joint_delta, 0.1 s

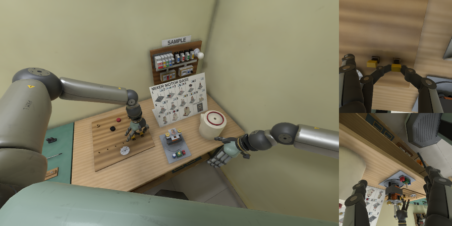R joints 91 70 -123 125 -37 -4 -29, 400 -207 947, 11 46 -88, -97 25 1, 126, tips 0 -76 145, 23 74 147, 0 74 147, -23 74 146. L joints 90 37 -125 97 -57 -4 -90, 499 242 878, -1 3 -100, 52 -85 -3, 16, tips 0 19 144, 23 -92 138, 0 -15 146, -23 -92 138. Torso joints 851. Base. Head 7 51. Camera 131 8 1572, 62 7 -78, 11 -99 0

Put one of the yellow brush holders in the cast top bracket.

Rt500500500i500500500m500501500r500499500 L515506506515485507507485t500484494i500502502m500524489r500503502 B500500500
